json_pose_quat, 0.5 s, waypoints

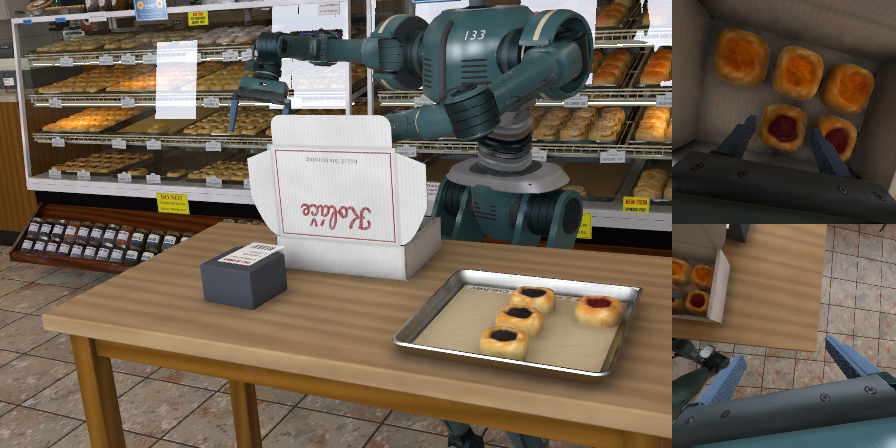R 375 -394 237, 42 10 -90, 62 -76 20, 110. L 369 -43 51, 24 9 -97, 35 -94 0, 73. Base. Camera 1472 1105 559, -63 -72 -29, -73 68 -8
{"right": {"position": [0.375, -0.394, 0.237], "rotation": [0.027, 0.912, 0.345, 0.219], "gripper": 0.110}, "left": {"position": [0.369, -0.043, 0.051], "rotation": [0.021, -0.976, -0.177, -0.128], "gripper": 0.073}, "base": [0.000, 0.000, 0.000]}

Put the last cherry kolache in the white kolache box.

{"left": {"position": [0.372, 0.022, 0.116], "rotation": [0.008, -0.988, -0.085, -0.130], "gripper": 0.088}}
